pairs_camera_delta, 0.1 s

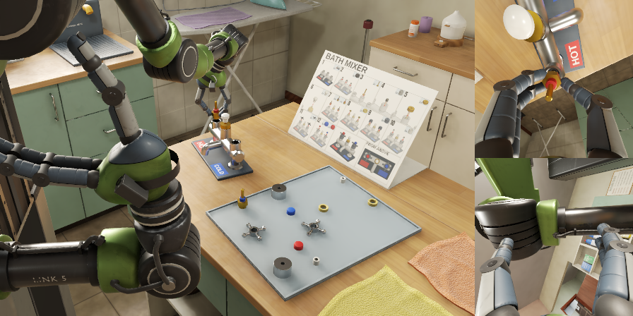R -192 -52 465, -72 -56 -41, -69 64 33, 126, tips 0 -75 146, 12 74 147, -12 74 147. L -71 -148 1522, 7 84 54, -100 5 5, 19, tips 0 18 145, 12 -19 146, -12 -18 146. Base. Camera 1666, 0 -85 -53

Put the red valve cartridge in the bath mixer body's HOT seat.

R: position x=+0 y=+0 z=+0 rotation rx=+0.1 ry=+0.0 rz=+0.0 index index_x=+0 index_y=+0 index_z=+0 middle middle_x=+0 middle_y=+0 middle_z=+0 | L: position x=+0 y=+8 z=+5 rotation rx=+0.1 ry=+0.0 rz=-0.1 grip=-15 thumb thumb_x=+0 thumb_y=-10 thumb_z=-3 index index_x=+0 index_y=+9 index_z=-3 middle middle_x=+0 middle_y=+8 middle_z=-3 | base forward=+0 left=+0 turn_left=+0.0
